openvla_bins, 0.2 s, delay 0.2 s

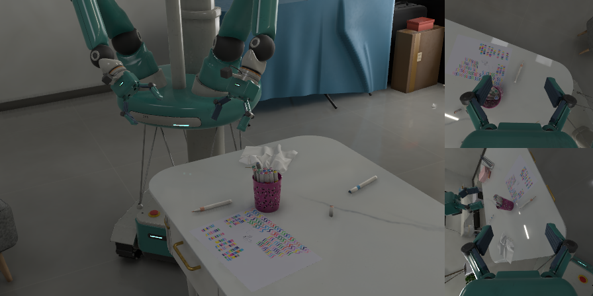R -218 -106 1585, 63 74 -25, -71 68 21, 96. L 10 -64 1481, -42 91 -1, -70 -31 64, 96. Camera 832, -4 -90 -43

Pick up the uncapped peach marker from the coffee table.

131 129 128 129 132 129 255 118 164 139 137 149 124 255
